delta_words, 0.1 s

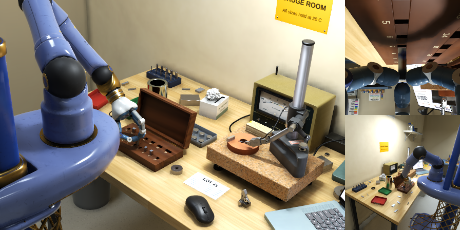R -77 875 1417, 54 67 -51, 84 -38 38, 8, tips 0 -13 133, 11 7 133, -8 4 131. Base. Camera 942, 2 48 87, 100 -3 0

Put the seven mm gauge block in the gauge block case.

R left 2 down 2 away 1 tipnear 1 cw 1 tipright 2 close 3t500502498i498497498m500500500 B500500500
